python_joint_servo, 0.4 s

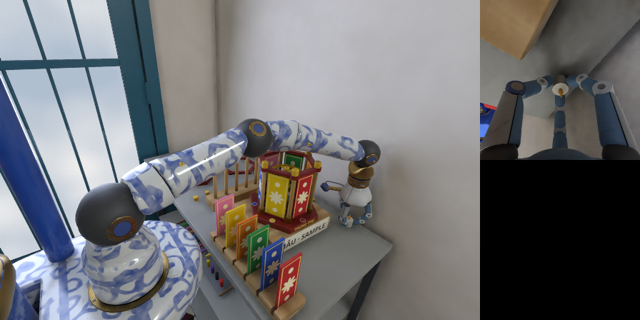R joints -7 74 -54 49 56 72 -36, 698 -139 24, 9 0 -100, 99 5 9, 25, tips 0 -20 146, 18 10 146, -18 11 146. Torso joints 477. Base. Camera 52 -404 542, 53 72 -46, 81 -58 2
arm.servo_j([-0.114, 1.285, -0.943, 0.857, 0.981, 1.248, -0.635])
arm.gripper.move(0.025)
arm.move_thumb(0.000, -0.020, 0.146)
arm.move_index(0.018, 0.010, 0.146)
arm.move_middle(-0.018, 0.011, 0.146)
torso.move(0.477)
base.move(0.000, 0.000, 0.000)

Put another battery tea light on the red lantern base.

arm.servo_j([-0.113, 1.256, -0.948, 0.850, 0.964, 1.277, -0.627])
arm.gripper.move(0.007)
arm.move_thumb(0.000, -0.013, 0.144)
arm.move_index(0.010, 0.006, 0.143)
arm.move_middle(-0.010, 0.007, 0.143)
